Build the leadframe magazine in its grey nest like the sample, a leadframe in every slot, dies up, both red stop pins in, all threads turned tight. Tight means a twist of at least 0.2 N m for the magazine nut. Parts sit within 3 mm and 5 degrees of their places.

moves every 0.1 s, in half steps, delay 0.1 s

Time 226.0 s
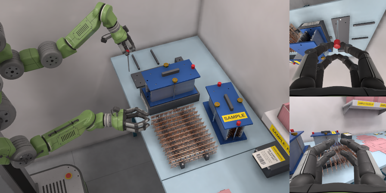C550 R493777452600499499499500400012t518486646i518514647m482514647r482486647e372760405 L475759547542591507484500599012t519512646i518484646m482494646r482504646e385737517

R495530530
R495550547
R497566560
R498574571
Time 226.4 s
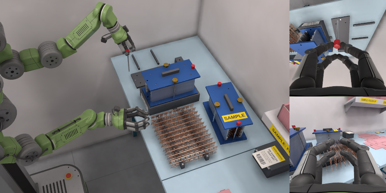C550 R493785459600499498498500400012t518486646i518514647m482514647r482486647e376762408 L474759547542591507484500599012t519512646i518484646m482494646r482504646e385737517

R498578571499500503500
R498582557
R497584542
R496572522 Li500520491
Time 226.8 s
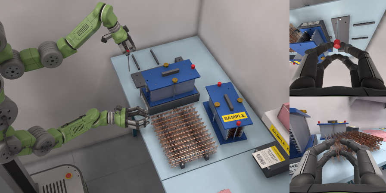C550 R493802472600500498498500400012t518486646i518514647m482514647r482486647e385765420 L475759548542591507484500599012t519512646i518484646m482494646r482504646e385737517

R497552508
R498528501
hold
hold
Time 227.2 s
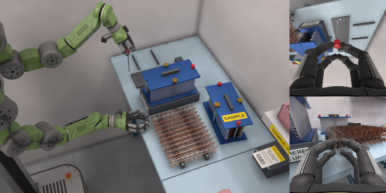C550 R492811475600500498498500400012t518486646i518514647m482514647r482486647e390767427 L475759547542591507484500599012t519512646i518484646m482494646r482504646e385737517

hold
R510494502
R521492505
R524494508
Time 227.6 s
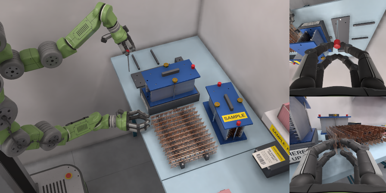C550 R494811475600500498498500400012t518486646i518514647m482514647r482486647e390767427 L475759547542591507484500599012t519512646i518484646m482494646r482504646e385737517

R522496507
R513498502
hold
hold
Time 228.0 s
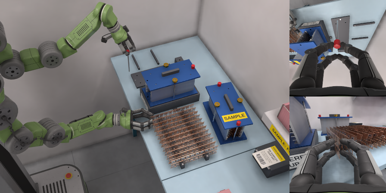C550 R498810477600500498498500400012t518486646i518514647m482514647r482486647e394766430 L475759548542591507484500599012t519512646i518484646m482494646r482504646e385737517

hold
Rt500505500i500495500m500495500r500505500
R499498498
Ri500495500m500495500r500505500
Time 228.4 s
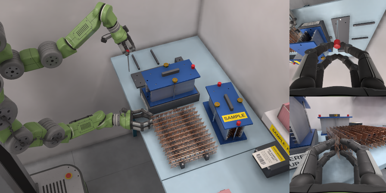C550 R498810476600500498498500400008t518488646i518512647m482512647r482488647e394766429 L475759547542591507484500599012t519512646i518484646m482494646r482504646e385737517

Rt500505500i500495500m500495500r500506500
Rt500504500i500495500m500499500r500505500
Rt500504501i500499500r500505500
R499498498t500505497i500490495m500489495r500509495
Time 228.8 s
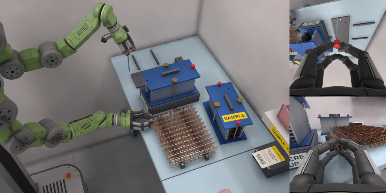C550 R498810476600500498498500400000t518493647i518509648m482510647r482493647e393766429 L475759547542591507484500599012t519512646i518484646m482494646r482504646e385737517

Rt500517489i500473483m500471483r500525484
Rt500527481i500459469m500458469r500538470
R498498496t500528480i500458466m500457466r500539468
Ri500458467m500458467r500538469
Rt500526482
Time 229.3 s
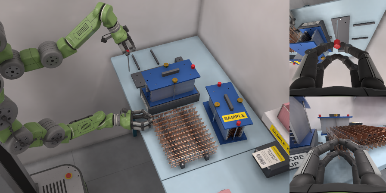C550 R498810476600500499499500400000t518496644i518507646m482507646r482496645e393766429 L475759548542591507484500599012t519512646i518484646m482494646r482504646e385737517

R497498495500498500500
R497498495500494500500r500538470
R496498493499488498500
R493498490501476497500
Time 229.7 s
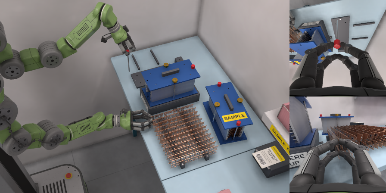C550 R498810476600501502502500400000t518496644i518507646m482507646r482496645e392766427 L475759548542591507484500599012t519512646i518484646m482494646r482504646e385737517

R490498489502470499500
R490498489500468500500
R491498491500474500500
R493500495500484500500
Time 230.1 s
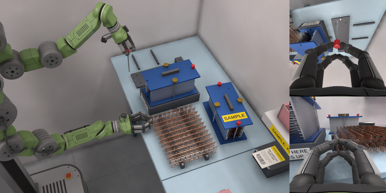C550 R496810475597501522522500403000t518496644i518506645m482506645r482496645e387769418 L475759547542591507484500599012t519512646i518484646m482494646r482504646e385737517

R496488497499492498500
R497466499499496498500i500459468m500460469
R495442498
R488428495
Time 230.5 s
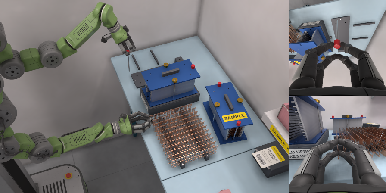C550 R496806475596501528528500404000t518496645i518506645m482506645r482496645e384769414 L475759548542591507484500599012t519512646i518484646m482494646r482504646e385737517

R464432487496496497500
R432444477491492496500
R412462469477492490500
R414476473459496481500
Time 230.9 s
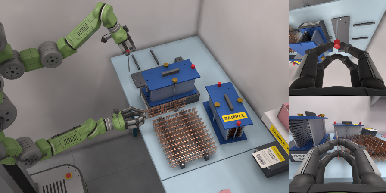C550 R486794471595501531531495405000t518496645i518506645m482506645r482496645e374765406 L475759547542591507484500599012t519512646i518484646m482494646r482504646e385737517

R421488478445500477500
R427494482441500474500
R429498481441500474500
R431498480441502474500
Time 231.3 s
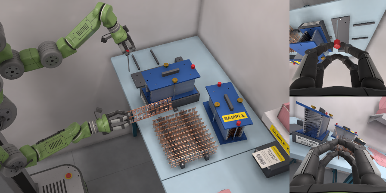C550 R470792467595499532528455415000t518496645i518506645m482506645r482496645e364760396 L475759547542591507484500599012t519512646i518484646m482494646r482504646e385737517

R429496481440502475500
R429494481440502475500
R429496481441502474500
R430496482441502474500
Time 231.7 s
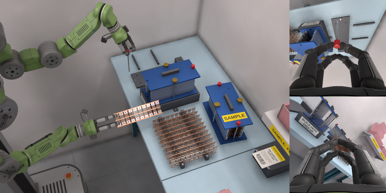C550 R456791463595497532517420443000t518496645i518506645m482506645r482496645e360756387 L475759547542591507484500599012t519512646i518484646m482494646r482504646e385737517

R432502499444502475500
R434512530448502478500
R444526561456502480500
R453534588466502482500
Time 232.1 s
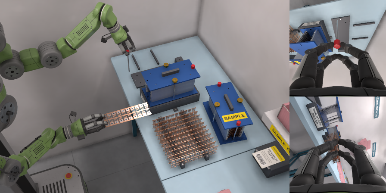C550 R442793465594494533502402478000t518496645i518506645m482506645r482496645e365753382 L475759547542591507484500599012t519512646i518484646m482494646r482504646e385737517

R466532599475500486500
R478526597481500490500
R492518581487500493500
R506510560494500497500
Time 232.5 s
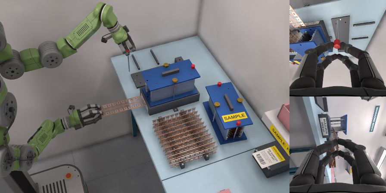C550 R436799484594490533492400495000t518496645i518506645m482506645r482496645e371760398 L475759548542591507484500599012t519512646i518484646m482494646r482504646e385737517

R512502536
R507498514
hold
hold
